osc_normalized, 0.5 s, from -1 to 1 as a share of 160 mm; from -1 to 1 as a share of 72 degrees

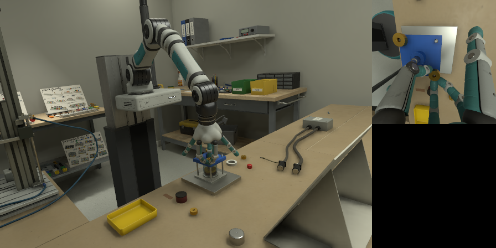R 642 -156 115, -11 13 -99, 53 -83 -17, 20, tips 0 -19 146, 100 -32 140, 3 19 145, -9 13 144, -98 -32 141. Camera 1166 -801 465, -68 69 -25, 73 68 -8

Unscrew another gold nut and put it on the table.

[0.002, -0.009, -0.005, 0.084, -0.110, 0.760, 1.00, 0.000, 0.005, -0.004, 0.000, 0.000, 0.000, -0.020, 0.004, -0.005, -0.003, -0.015, -0.003, 0.000, 0.000, 0.000]
